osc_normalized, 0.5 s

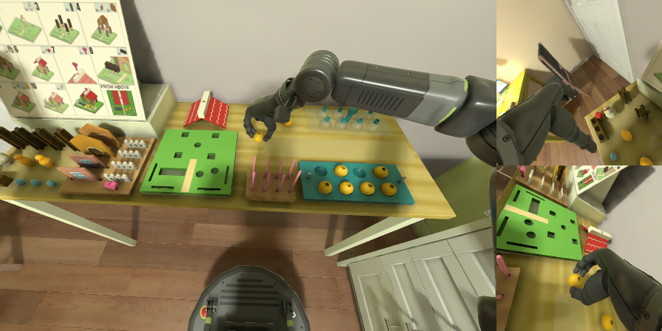R 535 -17 863, 0 0 -100, 50 87 0, 26, tips 15 26 124, 24 66 125, 6 66 125, -10 41 61, -21 40 56. L 417 723 957, 0 0 -100, -8 -100 0, 96, tips 15 12 123, 21 -106 124, 4 -106 125, -13 -107 122, -28 -104 102. Base. Camera 165 5 1237, 57 1 -82, 2 -100 0

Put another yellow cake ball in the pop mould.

[-0.308, -0.609, 0.016, 0.000, 0.000, 0.000, 0.78, 0.000, 0.000, 0.000, 0.000, 0.000, 0.000, 0.000, 0.000, 0.000, 0.000, 0.000, 0.000, 0.000, 0.000, 0.000, -0.001, -0.003, 0.003, 0.000, 0.000, 0.000, -1.00, 0.000, 0.000, 0.000, 0.000, 0.000, 0.000, 0.000, 0.000, 0.000, 0.000, 0.000, 0.000, 0.000, 0.000, 0.000, 0.000, 0.000, 0.000]
